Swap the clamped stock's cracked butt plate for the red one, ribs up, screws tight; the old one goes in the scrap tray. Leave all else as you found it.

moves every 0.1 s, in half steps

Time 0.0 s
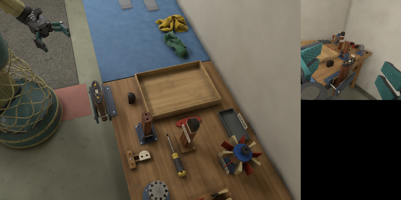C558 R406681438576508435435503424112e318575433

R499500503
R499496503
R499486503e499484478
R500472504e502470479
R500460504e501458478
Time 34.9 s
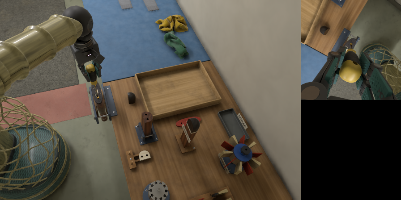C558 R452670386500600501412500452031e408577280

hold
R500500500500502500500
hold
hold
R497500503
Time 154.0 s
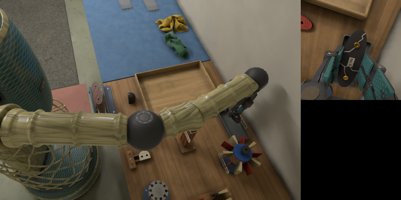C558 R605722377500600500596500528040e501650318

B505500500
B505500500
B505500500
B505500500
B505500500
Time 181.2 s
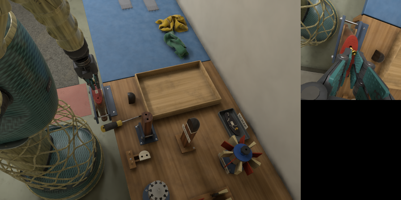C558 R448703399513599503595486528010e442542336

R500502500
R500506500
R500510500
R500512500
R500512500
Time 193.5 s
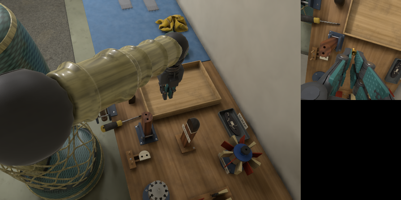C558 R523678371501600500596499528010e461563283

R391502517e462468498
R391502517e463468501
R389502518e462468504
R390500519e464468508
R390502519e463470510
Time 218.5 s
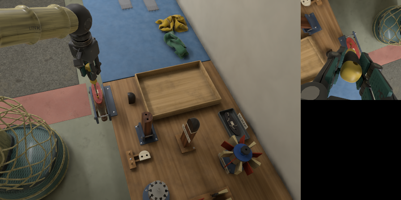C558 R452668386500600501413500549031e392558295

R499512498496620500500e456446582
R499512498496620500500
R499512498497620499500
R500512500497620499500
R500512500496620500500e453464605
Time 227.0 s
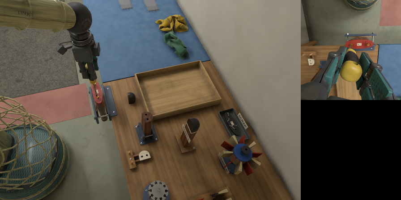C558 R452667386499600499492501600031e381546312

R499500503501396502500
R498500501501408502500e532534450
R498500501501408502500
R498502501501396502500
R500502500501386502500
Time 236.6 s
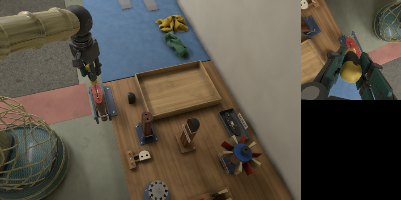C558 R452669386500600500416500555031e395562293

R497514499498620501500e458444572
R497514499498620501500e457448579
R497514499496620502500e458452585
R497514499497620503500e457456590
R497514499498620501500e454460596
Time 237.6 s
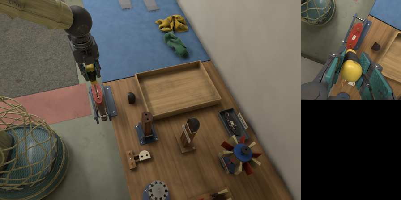C558 R452670386500600501595499531031e368539338

R498514496496560502500
hold
R500514496497504503500
hold
hold
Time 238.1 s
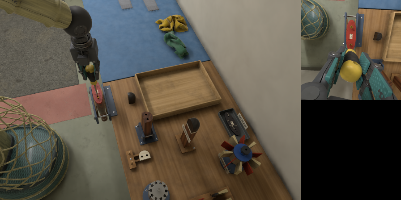C558 R452670386501600501600499505031e365539345

R498500501
R499488498497492503500
R499486498499450503500
R500492500501406502500e538506415
R499500498501386502500e550516398
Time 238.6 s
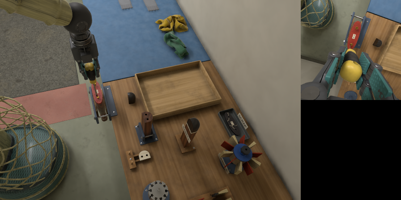C558 R451668386500600499595500530030e368539337

R501502497501382502500
R501500502501382502500e554530401
R499498503501382502500
R500500500501382502500e553542410
R500502500501382502500
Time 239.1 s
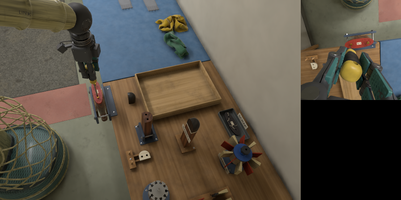C558 R452668386500600499503501600030e382548310

R500502500501382502500e552552421
R498500501501382502500
R498500501501382502500e548558432
R500502500501384502500
R501502502501386502500e544560447
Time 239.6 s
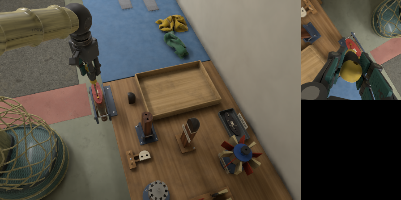C558 R452668386500600499411500547030e395562291

R499500503501386502500
R498500501501386502500e535558457
R498502501501388502500
R500502500501390502500e530554469
R501500502500392500500
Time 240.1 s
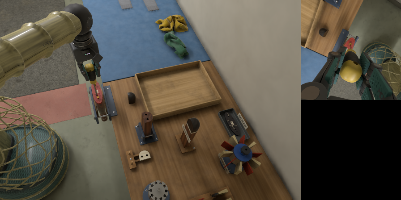C558 R452668386499600499417499445030e405578280

R499500503500392500500e526550475
R498500501501392502500
R500500500501392502500e524548480
R500500500501392502500
R498500501500406500500e518540487
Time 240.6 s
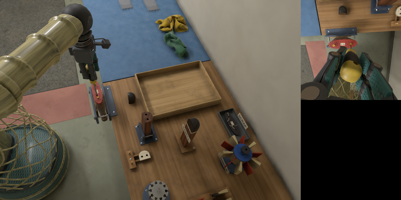C558 R452668386500600500494500400030e411590275

R498500501500448500500
R501500502500484500500
hold
hold
R500502500
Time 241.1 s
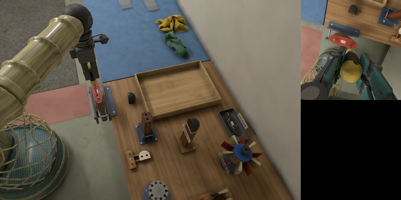C558 R452669386500600500527500404030e413594274

R502506499
R503510501
R501514502500506500500
R498510501500544500500
R498510501500586500500e490472511
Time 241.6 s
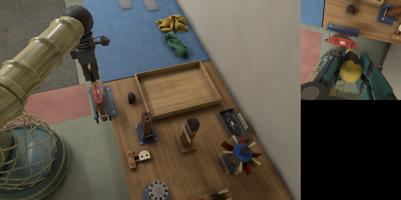C558 R452670386500600499521499402031e412592275

R498512501500606500500e487466515
R498512501500608500500e482462519
R498512501500608500500e479458521
R499512503500610500500e479456525
R499512503500610500500e479456525
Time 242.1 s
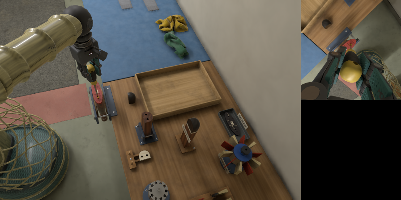C558 R452670386500600499431499428030e407580280

R500512500500612500500e476454529
R500512500499614498500e472450535
R500512500499614498500e470448540
R500512500499616498500e466444546
R500512500497618499500e463442554
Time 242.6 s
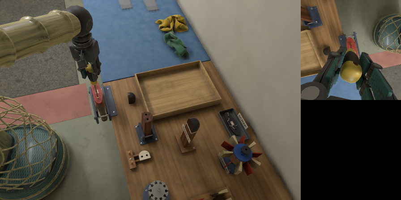C558 R452670386500600500406500535030e398566289

R497512499497620499500e460442562
R497512499497620499500e459442569
R497512499498620501500e458446576
R497514499498620501500e457450584
R497514499498620501500e455454589
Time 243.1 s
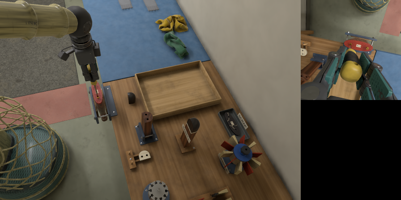C558 R452670386501600500479500598030e386551306

R497514499498620501500e455458593
R500514500498622501500e455464600
R500514500496622502500e456470606
R500514500496620502500e454476611
R499514498496620500500e454482616
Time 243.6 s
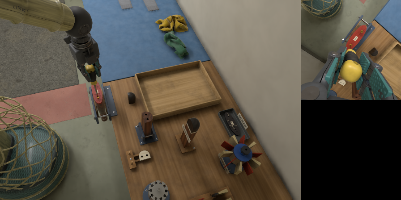C558 R452670386500600501579499561031e373541330

R499514498496606500500
R501512497496562502500
hold
R500512496
hold
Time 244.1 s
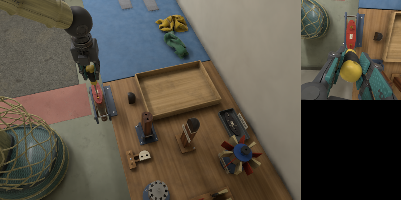C558 R452670386500600501600500505030e367539342

R497508499
R497498499
R499488498497486503500
R499488498497440503500
R500494500501400502500e543512410
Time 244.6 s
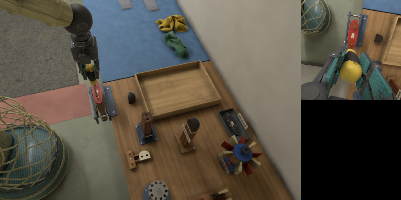C558 R452668386500600499597501525030e368539339

R500500500501384502500
R502500499501382502500e554528396
R499500503501382502500
R499500503502384504500
R500502500501384502500e552546412
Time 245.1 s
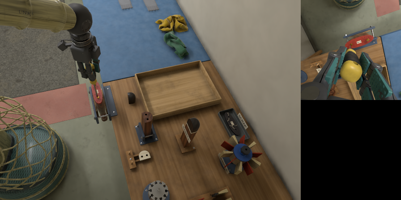C558 R452668386499600499521501598030e382547312

R500502500503382501500
R500500500501382502500e551554424
R500500500501382502500
R501500502501382502500e547560439
R501502502501382502500
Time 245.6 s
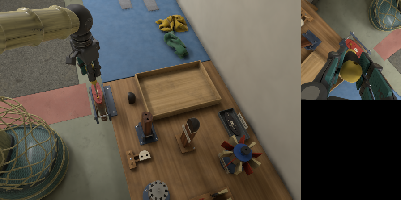C558 R452669386500600499421500561030e395562292

R501502502501384502500e540558453
R499500503501386502500e537558457
R498500501501388502500
R500500500500388500500e531554466
R500500500500390500500
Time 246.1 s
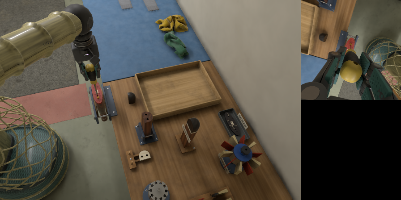C558 R452669386500600499409500459030e405577281

R500502500501392502500e528550474
R499500503501392502500
R499500503501392502500e524548480
R499500503500392500500
R500500500500394500500e521546484
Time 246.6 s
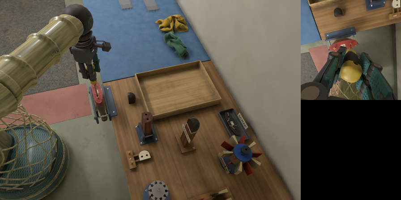C558 R452669386500600500488499401030e411590275

R500500500501414502500
R498500501501456502500
R499500503500488500500
hold
hold
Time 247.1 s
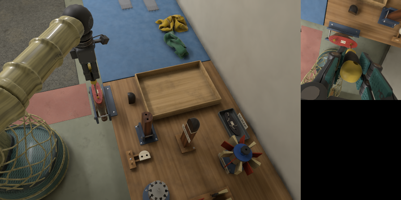C558 R452669386500600500527500404030e414595274

R501502497
R501506497
R500510500
R498514501499506498500
R498510501500544500500e496490506
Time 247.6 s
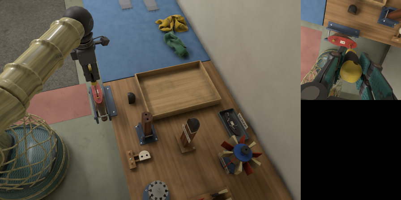C558 R452670385500600500525500403030e414594274

R500512500500586500500e490476511
R500512500500604500500e485466516
R498512501500608500500e482462519
R499512503500610500500e481458522
R501512502500610500500e480458524
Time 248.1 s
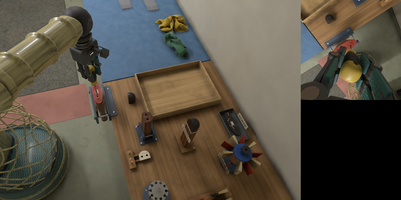C558 R452670385500600499439500421030e409585277

R501512502500610500500e479456525
R500512500499610498500e478454528
R500512500499610498500e475452531
R500512500499612498500e471448537
R500512500499614498500e469446543
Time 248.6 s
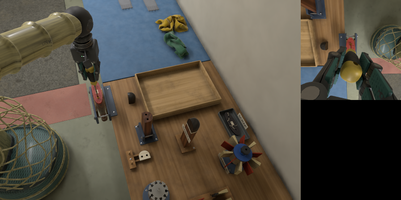C558 R452670386500600500401500512030e402572285

R498512501497616499500e466444551
R499514498497620499500e463442559
R499514498498620501500e460442567
R497514499498620501500e460444571
R497514499496620502500e459448578
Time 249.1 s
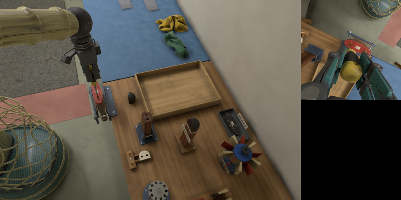C558 R452670386501600501466500594030e391556299

R497514499496622502500e458450585
R499514498498622501500e456454591
R499514498498620501500e453458599
R499514498496620502500e453466605
R500514500496620500500e453472609
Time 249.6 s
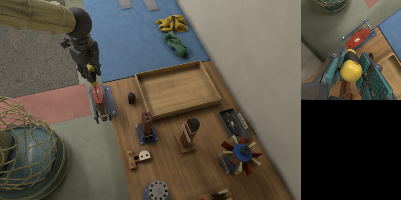C558 R451671386500600502562499579031e377543321

R499514498494620501500e454478616
R501514497496610502500e460486609
R501514497496566502500e478496572
R499514498495524502500e497502532
Re506504513
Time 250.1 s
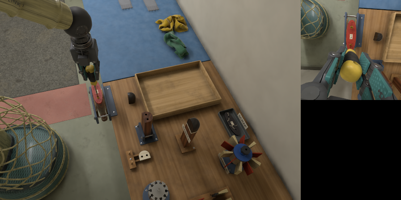C558 R452671386501600501600499506030e368539339

hold
R498510496
R499498498
R499488498497488503500
R499488498499446503500
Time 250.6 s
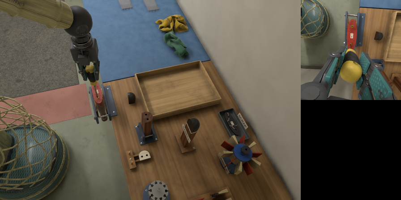C558 R452670386500600499600500508030e368539339

R500494500501404502500
R500500500501384502500e551524400
R502500499501382502500
R501500502501382502500e554538403
R499500503501382502500
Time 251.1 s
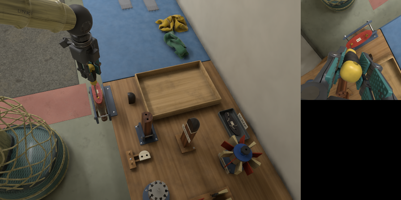C558 R452669386500600499544501590030e380546315

R500500500501382502500
R502500499501382502500e551554419
R501500502501382502500
R501502502501382502500e549558434
R499502503501382502500
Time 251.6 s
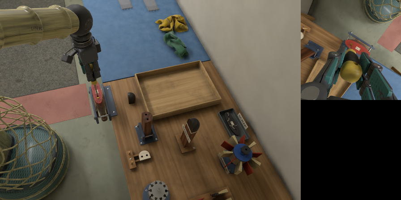C558 R452669386500600499438500579030e394560294

R500502500501384502500e544560447
R500500500501386502500
R500500500501386502500e536558459
R499500503500386500500
R501500502500388500500e530556469
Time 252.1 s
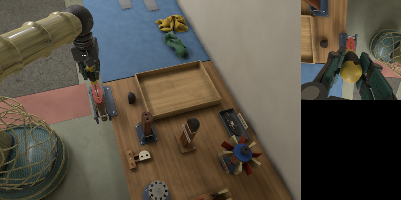C558 R452669385500600500400500492030e404575282

R501500502501390502500
R500502500501392502500e527552477
R500500500501392502500
R498500501500392500500e524548480
R499500503500392500500
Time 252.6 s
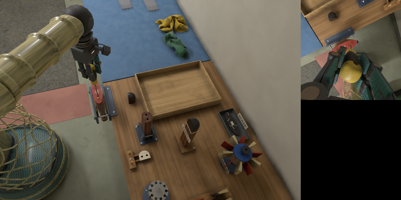C558 R452669386500600500466500406030e411589275

R500502500501392502500e520542486
R500500500501410502500
R498500501500452500500e509520496
hold
hold
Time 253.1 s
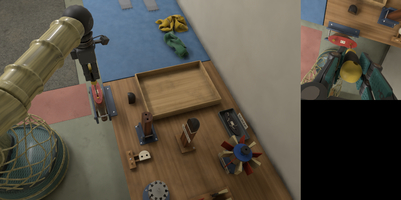C558 R452670385500600500527500404030e414596273

R501500502500500500500
hold
R500500500
R497502499
R497506499
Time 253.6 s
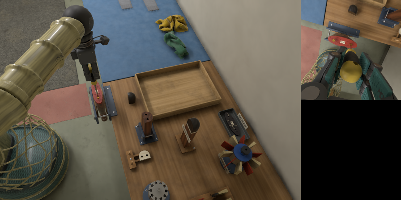C558 R452670385500600500527500404030e414596273

R497514499
R500516500500516500500
R500514500500556500500e494486507
R501514502500590500500e491474513
R501514502498604501500e488466517
